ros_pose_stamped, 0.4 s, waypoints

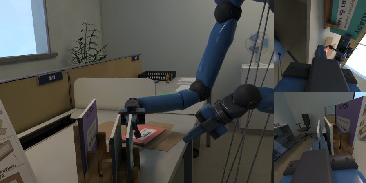R 539 124 895, 8 100 -1, 100 -8 0, 7. L 361 168 856, 69 -33 -64, 58 -29 77, 0. Base. Camera 563 948 1176, -6 -98 -20, -100 7 -4
right_pose: {position: {x: 0.5387, y: 0.1237, z: 0.8948}, orientation: {x: -0.522, y: -0.481, z: -0.519, w: 0.477}}
right_gripper: {position: 0.0073}
left_pose: {position: {x: 0.3607, y: 0.1683, z: 0.8564}, orientation: {x: 0.769, y: 0.479, z: 0.226, w: 0.357}}
left_gripper: {position: 0.0000}
base: {forward: 0.0000, left: 0.0000, turn_left: 0.000}

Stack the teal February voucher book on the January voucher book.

right_pose: {position: {x: 0.5256, y: 0.0255, z: 0.9654}, orientation: {x: -0.534, y: -0.436, z: -0.519, w: 0.506}}
right_gripper: {position: 0.0003}
left_pose: {position: {x: 0.3604, y: 0.1680, z: 0.8566}, orientation: {x: 0.769, y: 0.479, z: 0.227, w: 0.357}}
base: {forward: -0.0001, left: 0.0001, turn_left: 0.000}
